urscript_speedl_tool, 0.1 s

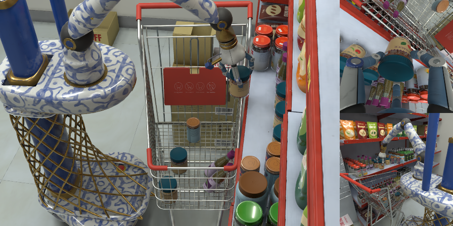R 189 1108 1282, 29 96 -1, 6 -1 100, 62, tips 0 -38 146, 37 21 146, -32 19 146. Base. Camera 1593, -4 70 71, 100 5 0

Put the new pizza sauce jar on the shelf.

speedl(in_tool([-0.100, -0.045, 0.029, 0.00, 0.00, 0.00]), a=5)
rq_move(171)
set_thumb([0.000, 0.000, 0.000])
set_index([0.000, 0.000, 0.000])
set_middle([0.000, 0.000, 0.000])
set_base([0.000, 0.000, 0.00])
